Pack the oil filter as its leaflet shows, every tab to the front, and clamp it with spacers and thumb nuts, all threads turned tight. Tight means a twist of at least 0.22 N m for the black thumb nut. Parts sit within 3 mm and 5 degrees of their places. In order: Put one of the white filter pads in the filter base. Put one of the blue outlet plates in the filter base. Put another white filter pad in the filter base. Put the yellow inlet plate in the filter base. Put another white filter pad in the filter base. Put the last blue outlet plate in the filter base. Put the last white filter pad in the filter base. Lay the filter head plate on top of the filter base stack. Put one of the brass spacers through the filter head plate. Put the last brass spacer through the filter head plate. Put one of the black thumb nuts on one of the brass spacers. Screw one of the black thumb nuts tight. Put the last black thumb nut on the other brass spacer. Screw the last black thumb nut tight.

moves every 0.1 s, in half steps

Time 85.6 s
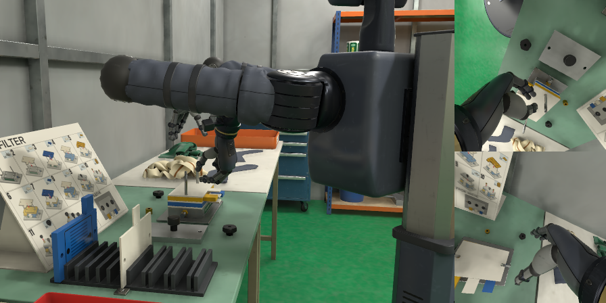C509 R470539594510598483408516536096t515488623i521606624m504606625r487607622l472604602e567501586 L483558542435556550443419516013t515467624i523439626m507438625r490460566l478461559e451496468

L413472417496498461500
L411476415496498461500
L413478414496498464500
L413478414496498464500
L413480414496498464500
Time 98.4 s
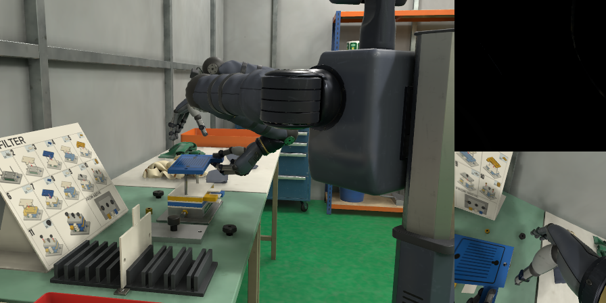C509 R471539594510598483408516537096t515488623i521606624m504606625r487607622l472604602e567501586 L494556578414506551526420554001t526459623i520437626m505449622r490460559l479462554e488505526

hold
hold
hold
hold
L500498500493502501500
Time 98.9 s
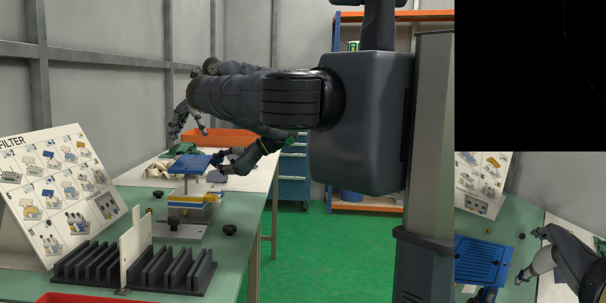C509 R471539594510598483408516537096t515488623i521606624m504606625r487607622l472604602e567501586 L494556578414506551527421555001t526459623i520437626m505449622r490460559l479462554e488505526

Re500502500 L500498500489502502500e501506502
L501498502487500503500
L500500503489500502500
hold
hold
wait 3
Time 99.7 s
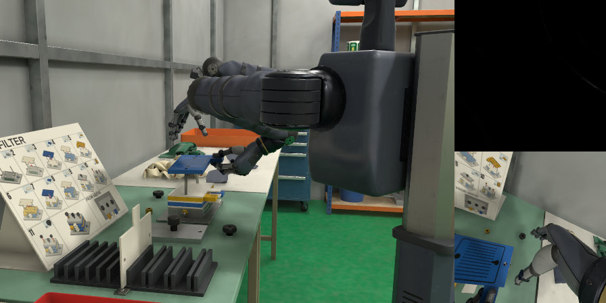C509 R471539594510598483408516537096t515488623i521606624m504606625r487607622l472604602e567501586 L494556578414510551528426561000t527458623i520437626m505451621r490460559l479462554e489506526

L502500499494502502500e507490505
L502500499488502505500e512488508
L501498502490502506500
L501498502491502505500
hold
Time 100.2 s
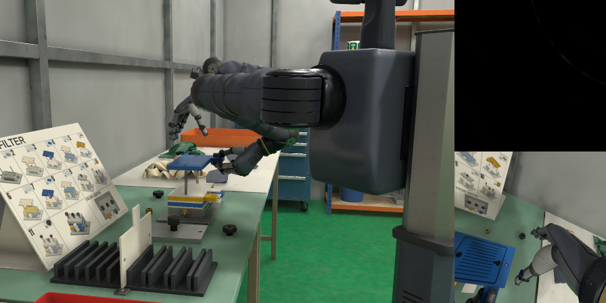C509 R471539594510598483408516537096t515488623i521606624m504606625r487607622l472604602e567501586 L495556579415511551531431566000t527458623i520437626m505451621r490460559l479462554e491504527

hold
hold
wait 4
L500500497
hold
hold
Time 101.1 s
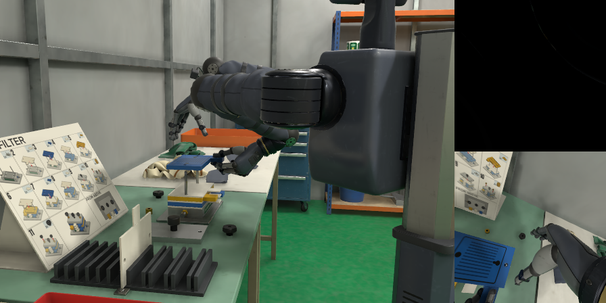C509 R471539594510598483408516537096t515488623i521606624m504606625r487607622l472604602e567501586 L494556578415511551531432566000t527458623i520437626m505451621r490460559l479462554e491504527

L500500500498500501500
hold
hold
L502502499498496501500e508496506
L500506500498492501500e512498508
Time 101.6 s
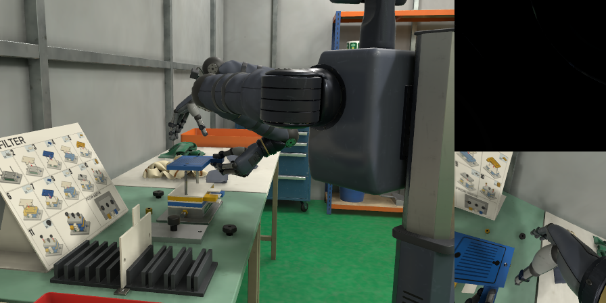C509 R471539594510598483408516537096t515488623i521606624m504606625r487607622l472604602e567501586 L494557578414511549530432567000t527458623i520437626m505451621r490460559l479462554e492504528

L500510500
L502514499
L500514500
L500514500
L500510500
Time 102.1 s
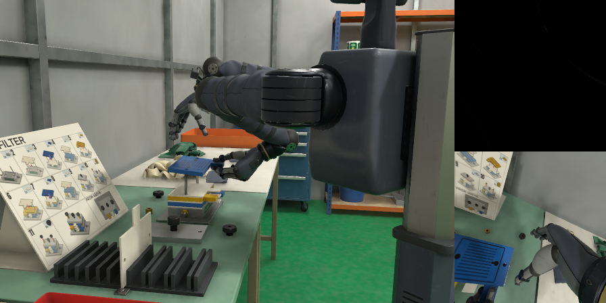C509 R471539594510598483408516537096t515488623i521606624m504606625r487607622l472604602e567501586 L495560578413510548529432568000t527458623i520437626m505451621r490460559l479462554e494506529

hold
hold
L499498498
hold
hold
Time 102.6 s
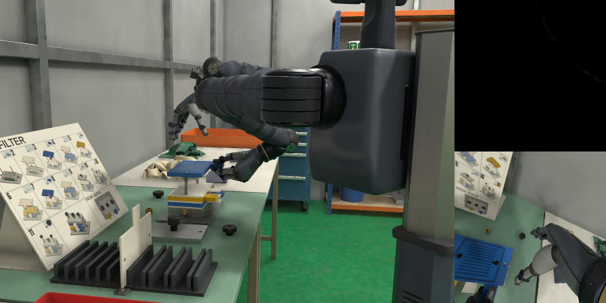C509 R471539594510598483408516537096t515488623i521606624m504606625r487607622l472604602e567501586 L495561578413511548529432568000t528458623i520437626m505451620r490460559l479462554e493506528

L498518501e497526497
L498534501e495544494
L497534500499500493500e489538491
L497522500497500484500e484528487
L496512501496500483500e479512484
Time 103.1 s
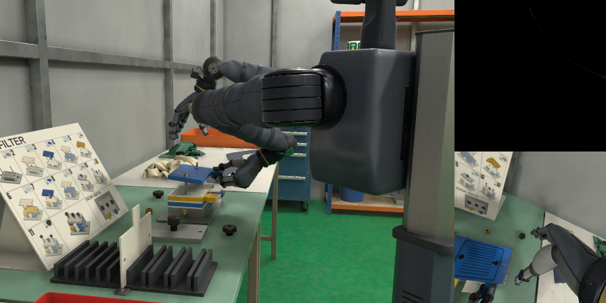C509 R471539594510598483408516537096t515488623i521606624m504606625r487607622l472604602e567501586 L495567578414517548524431568000t528458623i521437626m505450622r490460559l479462554e491514527

L494510500496500483500
L494508500497500487500
hold
hold
L493504501498498501500t496482492i500514496m500506496
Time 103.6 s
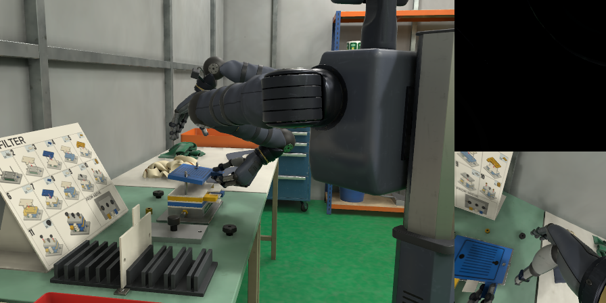C509 R471539594510598483408516537096t515488623i521606624m504606625r487607622l472604602e567501586 L495567578415521549522430568000t528458622i521437626m505449622r490460559l479462554e489514525

L493500501499498508500t501500500i500501500m500501500
L494498500499498511500t500502500i500499500m500498500
L494496500501498510500t499503500i499497500m500496500e513490510
L496496501t498503500i499496500m500495501
Lt495508501i500495500m500492502r500500502l500500501
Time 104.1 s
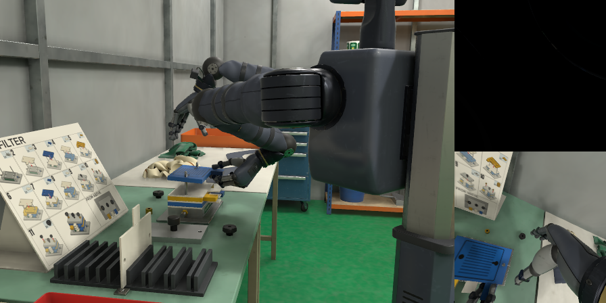C509 R471539594510598483408516537096t515488623i521606624m504606625r487607622l472604602e567501586 L494566578413514548527432568008t528462623i520433627m505445622r490460559l479462554e492513527

L500500500500500500500t491510501i503496499m501492502r500500503l500499503
Lt490507501i503500499m501493502r500500504
L502500499t492504501i503502499m501495501r500500504l501500502
L504496499500502503500t495501501i501503500m501497501r500499503l501500502e508492506
L506492498500502506500t496500501i501504500r500500502e508488506
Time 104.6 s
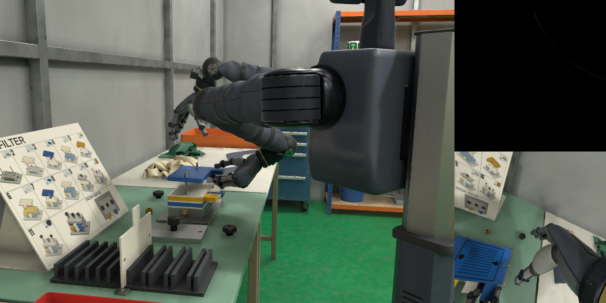C509 R471539594510598483408516537096t515488623i521606624m504606625r487607622l472604602e567501586 L494565578413512548529432568023t517472625i523431626m506436625r490460564l479462558e492512527

L506492498501500504500t497499500r500500502e507490505
Lt497499499i500504499l500499501
Lt498498499
L500500500
Lt500499500m500504500
Lt501500500i500502499
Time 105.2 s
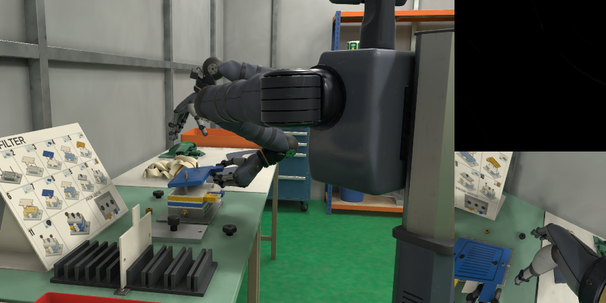C509 R471539594510598483408516537096t515488623i521606624m504606625r487607622l472604602e567501586 L494565578413511548529432568022t514471624i524433626m506436625r490460566l479461559e493511528

Lm500505500
Li500501500m500505500
Lt501500500i500500501
Li500500501m500505500
Li500500499m500505500
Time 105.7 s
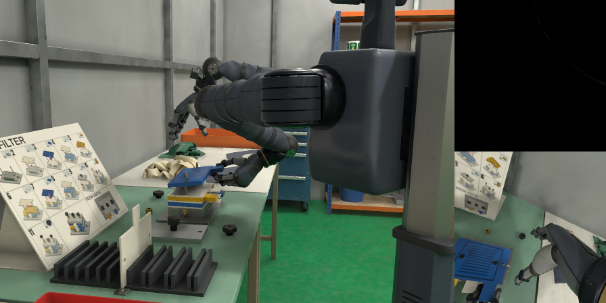C509 R471539594510598483408516537096t515488623i521606624m504606625r487607622l472604602e567501586 L495565578413511548529432568019t515472624i524432626m506444625r490460566l479461559e493511528

Li500501499m500505500
Lt501494499i500506499m500502499
Lt501484496i499511498m499505497r500500497l500500498
Lt502480494i499513497m499506496
Lt502480493i498513496m500506496r500500497l501500497
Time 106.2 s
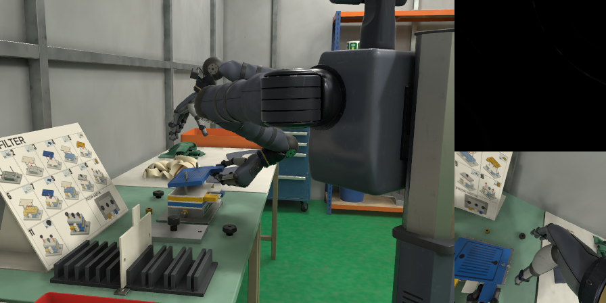C509 R471539594510598483408516537096t515488623i521606624m504606625r487607622l472604602e567501586 L495565579413511548529432568010t515467624i524434626m505451623r490460564l479461558e493511528

Lt503479492i498515495m500505497r500500497
Lt503477490i498518494m500504497r500500497l501499498
Lt504474489i498519494m499505497r500500497l500500498
Lt504473488i498519493m499505497l501501499
Ll501502499
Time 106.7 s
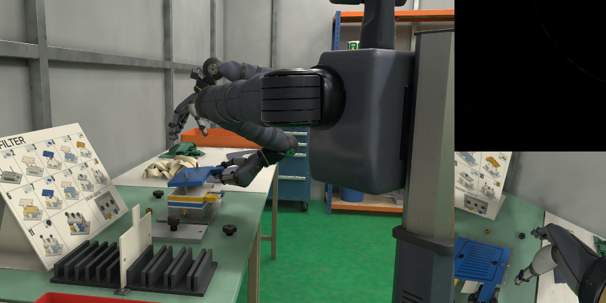C509 R471539594510598483408516537096t515488623i521606624m504606625r487607622l472604602e567501586 L495565579413511548529432568002t515463622i522436625m504457619r491460560l479461555e494511528

hold
hold
hold
Li499517494
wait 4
L499500493495498515500e525492513
L499502496491496526500e546490523
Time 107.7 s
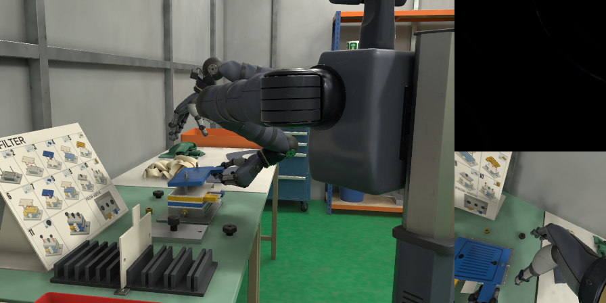C509 R471539594510598483408516537096t515488623i521606624m504606625r487607622l472604602e567501586 L495565579412509547530434569000t515462622i523437625m504457619r491460560l480462554e496511529

L497500497493498519500
hold
L498498491500500503500
L499498490
hold
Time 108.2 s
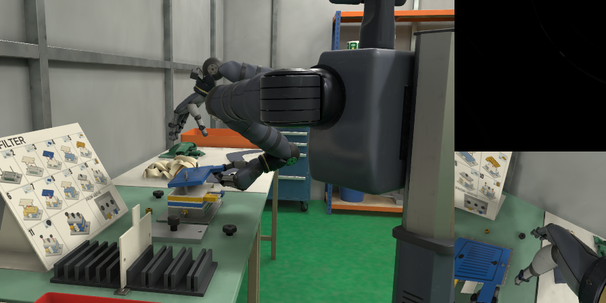C509 R471539594510598483408516537096t515488623i521606624m504606625r487607622l472604602e567501586 L494566580411504546535439571000t515459621i522443623m504457619r491460560l480462554e500511531

L501498492l499500500
hold
L501498492i499509496
hold
L501500492l501500500
Li499508497
L498500491
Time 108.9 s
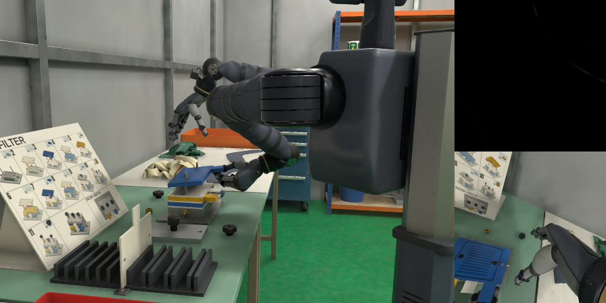C509 R471539594510598483408516537096t515488623i521606624m504606625r487607622l472604602e567501586 L495566580411503546535439571000t515457620i522446623m504456619r491460560l479462554e501511532

hold
L498500489
hold
L499502490
hold
L501502489
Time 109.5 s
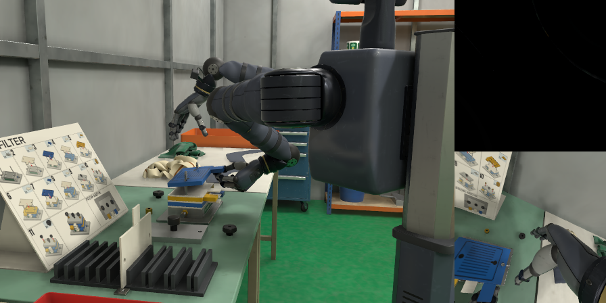C509 R471539594510598483408516537096t515488623i521606624m504606625r487607622l472604602e567501586 L495567580411503546535439571000t515457620i522446622m504456619r491460560l479462554e501511532

L499504490
L499508490
hold
hold
hold
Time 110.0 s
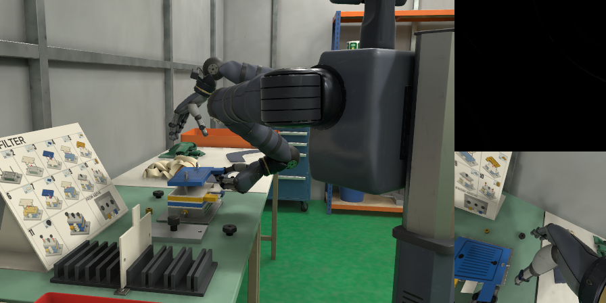C509 R471539594510598483408516537096t515488623i521606624m504606625r487607622l472604602e567501586 L495568580411503546535439571000t515457620i522447622m504456619r491460560l479462554e501512532

L498504491499500490500e482508492
L498510491498500483500e471518485
L497512490499500480500e471518485
L497510490498500483500e470512484
L497504490499500490500
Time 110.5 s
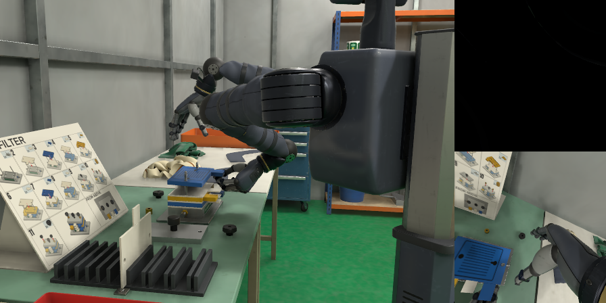C509 R471539594510598483408516537096t515488623i521606624m504606625r487607622l472604602e567501586 L495571580412516545526436572000t515457620i522448622m504456619r491460560l479462554e496516529

L495502491
hold
hold
L499498496
hold
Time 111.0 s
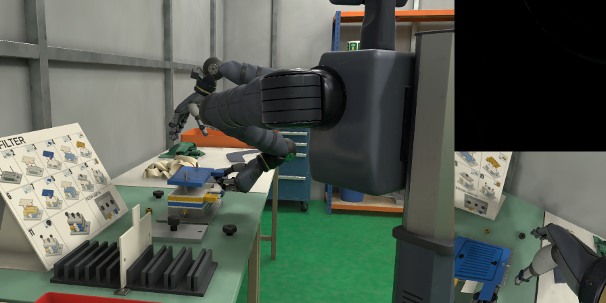C509 R471539594510598483408516537096t515488623i521606624m504606625r487607622l472604602e567501586 L495570580412517545525436573000t515455620i522447622m504456619r491460560l479462554e496516529

L498500494
hold
hold
L496496493501500507500t500515505i501488503m500489504r499498505l500499505
L496490493503500516500t500522506m502483505e511494506
L496490493503500519500t500524506m503480506e516486510
